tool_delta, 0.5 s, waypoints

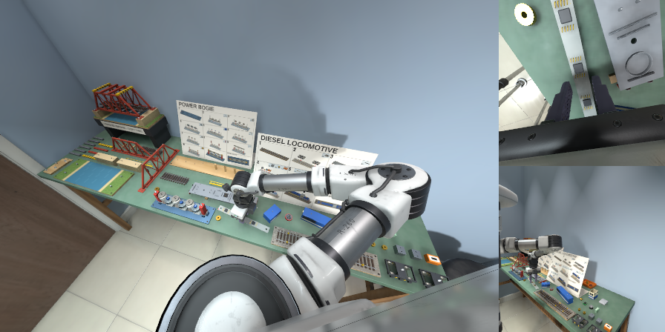R -22 643 314, 0 100 0, 43 0 90, 32. Base. Camera 675, 0 73 68, 100 0 0

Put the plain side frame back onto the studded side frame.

R500501518 B500500500
